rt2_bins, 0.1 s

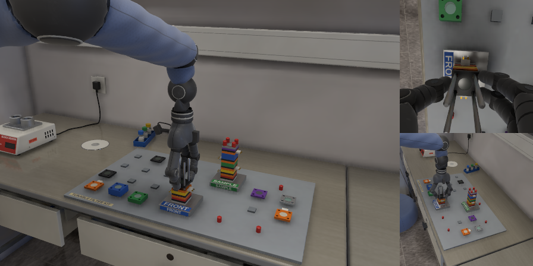R 629 -580 99, 0 0 -100, 91 41 1, 40, tips 0 -34 177, 15 28 178, -15 28 178. Base. Camera 77 -1228 552, 65 68 -34, 73 -68 2

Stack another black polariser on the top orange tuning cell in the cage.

0 128 129 127 128 128 128 213 128 128 128 128 128 128 128 128 128 128 128 128
